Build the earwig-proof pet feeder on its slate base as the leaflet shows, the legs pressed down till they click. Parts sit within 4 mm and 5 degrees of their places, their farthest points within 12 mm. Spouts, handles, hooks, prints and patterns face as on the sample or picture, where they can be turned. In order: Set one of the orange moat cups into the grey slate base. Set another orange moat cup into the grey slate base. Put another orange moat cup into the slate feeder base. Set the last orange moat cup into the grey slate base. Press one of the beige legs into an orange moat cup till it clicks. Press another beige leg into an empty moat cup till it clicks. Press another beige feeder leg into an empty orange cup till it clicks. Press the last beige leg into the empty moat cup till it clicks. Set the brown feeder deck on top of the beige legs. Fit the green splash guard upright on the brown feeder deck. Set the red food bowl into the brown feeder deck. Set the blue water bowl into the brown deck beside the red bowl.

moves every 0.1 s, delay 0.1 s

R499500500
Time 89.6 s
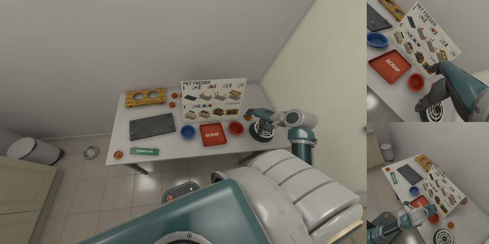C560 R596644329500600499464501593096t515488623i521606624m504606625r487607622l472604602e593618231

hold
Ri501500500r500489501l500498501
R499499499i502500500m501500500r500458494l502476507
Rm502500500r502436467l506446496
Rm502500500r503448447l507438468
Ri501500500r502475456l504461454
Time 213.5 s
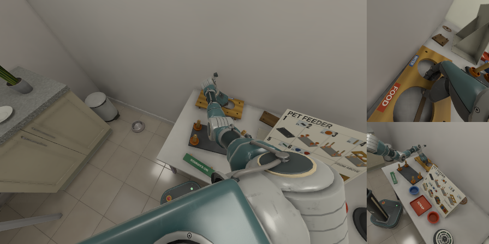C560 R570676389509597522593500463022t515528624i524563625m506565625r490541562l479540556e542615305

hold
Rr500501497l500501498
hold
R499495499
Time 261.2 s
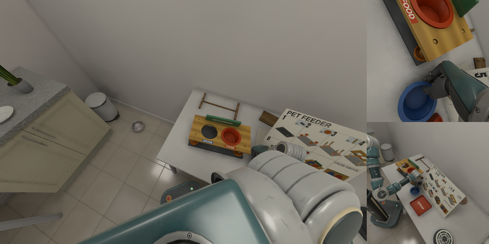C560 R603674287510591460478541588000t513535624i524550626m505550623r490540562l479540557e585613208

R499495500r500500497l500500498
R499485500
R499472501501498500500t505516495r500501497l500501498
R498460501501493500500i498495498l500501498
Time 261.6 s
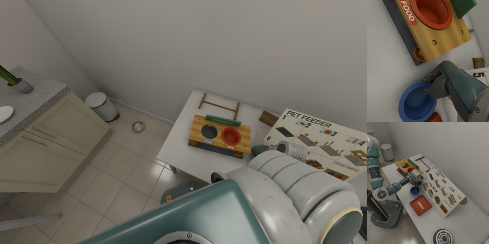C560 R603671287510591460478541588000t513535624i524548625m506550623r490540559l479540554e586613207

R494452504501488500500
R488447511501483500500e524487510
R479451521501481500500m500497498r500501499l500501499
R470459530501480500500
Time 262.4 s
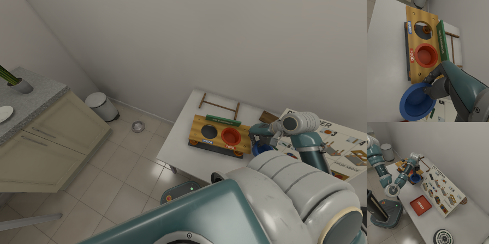C560 R588641302524592471443538573000t513535624i523548625m506551623r490542556l478541551e603606223

R451491534502480501500
R447492530502480501500
R445493524501481501500
R443495519501481502500
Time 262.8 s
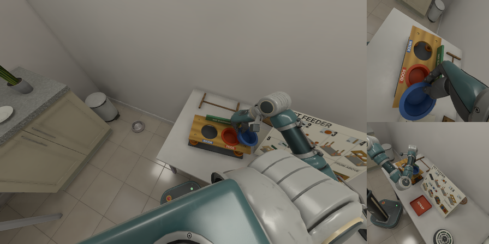C560 R570637316531593480425537555000t514535625i523548625m506551623r490542556l478542551e609605245

R441497515501485502500e492502549
R439498512501491501500e483510547
R441500509501497501500
R446503507
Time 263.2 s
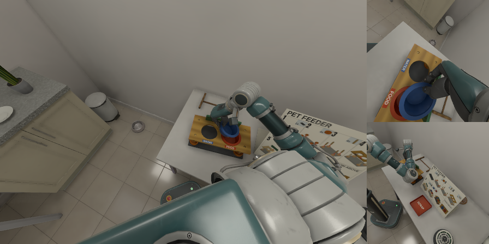C560 R548636323533593487415536539000t514535625i523549625m506551623r490542556l478542551e606605266

R459509505
R475515502
R490515499
R497508498
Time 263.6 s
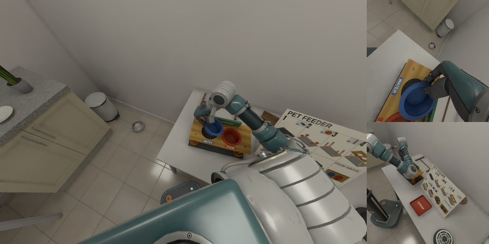C560 R531639325533594488415535538000t514535625i523549625m506551623r490542556l478542551e597611276

hold
Rt507517494i499496498m499496498r500501500
hold
hold
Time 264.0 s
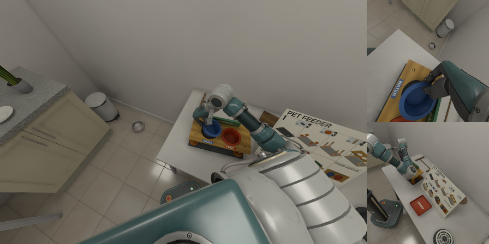C560 R531642325532594488414534539000t514535625i523549625m506551623r490543556l478542551e596612276

hold
R500500498
R500499497
hold
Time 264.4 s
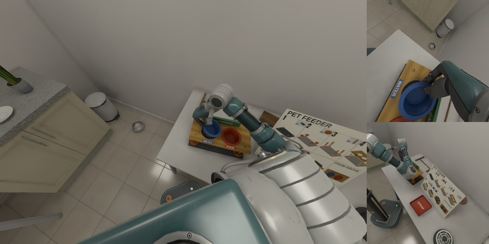C560 R531642325532594488414534539000t514535625i524549625m505551623r490543556l478542551e597612276

hold
hold
R498504499501500494500
R497509498501500489500
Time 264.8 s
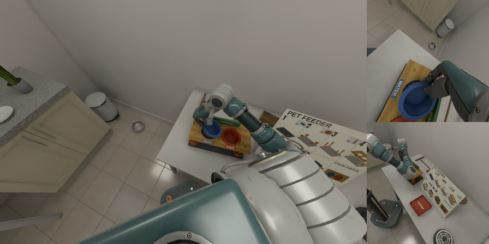C560 R531642325532594488414535539000t514535625i524549625m505551623r490543556l478542551e597612275

R496513498500499489500
R497515499500499493500
R498515499
R498514499
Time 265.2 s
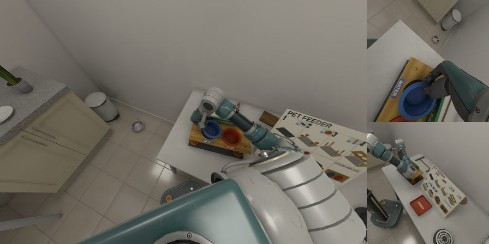C560 R530647325544589489419545538000t514535625i524549625m505551623r490543556l478542551e594613279

R498511499
R497508500
R498504499
R499501499
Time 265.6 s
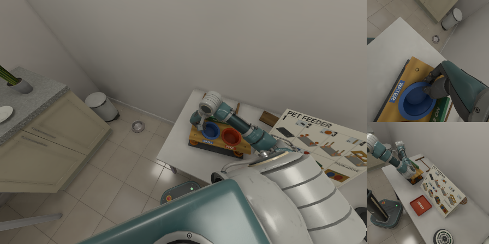C560 R530651325544589489419545538000t514535625i524549625m505551623r490543556l478542551e593614278

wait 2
R499499499t504509497i499498499m500498499
R498499499t500499500i500501500m500499500
R497498500m500501500
R497497500t500499500i500502501m500502500
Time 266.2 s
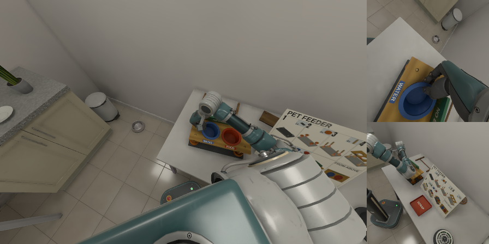C560 R529651325544589489419545538001t514534625i523549625m505550623r490543556l478542551e593614278

R497496500t501500499i500504501m500504500
R497496500t501499499i501507502m500504500
R496496500t501493499i501514500m500510501r500498503l500499501
R497494500t502487500i501521499m500515502r500497504l501498505
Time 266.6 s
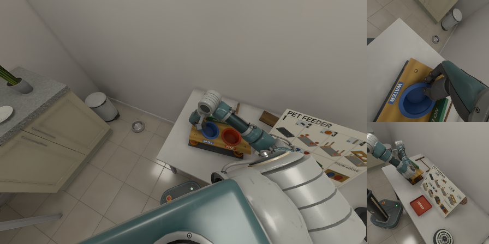C560 R529650326544589489419545538005t514531624i523550626m505554623r490543556l478542551e592614279

R499488499t501484500i500522499m501519502r500498507l500499504
R502480497t500484500i500520499m501520501l500499503
R506471494t500484500i500518500m501519500r500499503l500500502
R511465492t500483500i500518500m500519500r500500502e515483507
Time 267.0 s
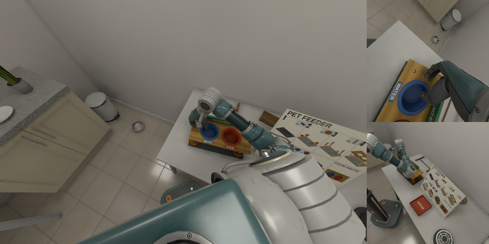C560 R528646325544589489419545538043t515516624i524574625m506574625r490540562l478540555e592613281

R521463488t500483500i500517500m500518500r500500502l501500502e533463506
R531464485t500487500i500513500m500514500r500500502e546449499
R538466492t500494500i500508500r500500502l501500502
R538467503
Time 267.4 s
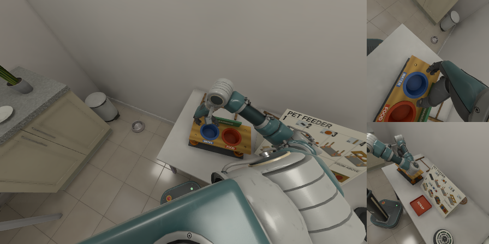C560 R536632322544589489419545538085t515495624i524595625m506596625r490540565l478540558e603601282

R533470514
R527474517l500499501
R521481515
R515486511
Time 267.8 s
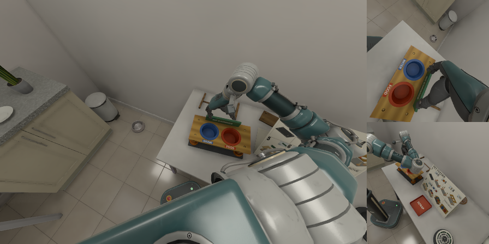C560 R549620326544589489419545538090t515494624i524599626m506599625r490540566l479539559e612588280

R508492505
hold
hold
hold
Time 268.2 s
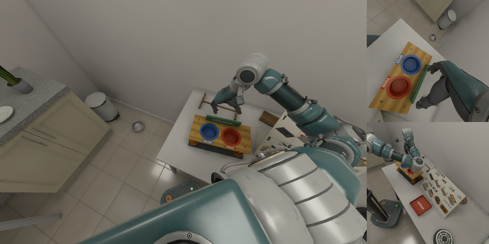C560 R554617329544589489419545538090t515494624i524599626m506599625r490540566l478539560e614585280

hold
hold
R499499499
hold
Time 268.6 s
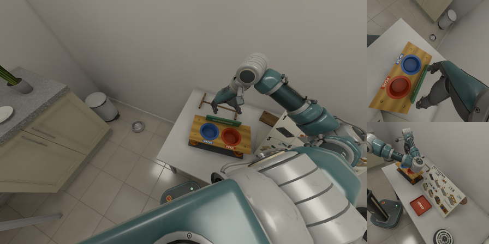C560 R554617329544589489419545538090t515494624i524599626m506599625r490540566l478539560e614585280

hold
hold
hold
hold
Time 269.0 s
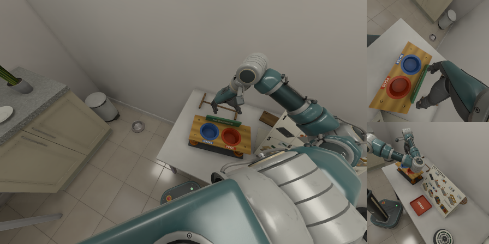C560 R554617329544589489419545538090t515494624i524599626m506599625r490540566l478539560e614585280

done
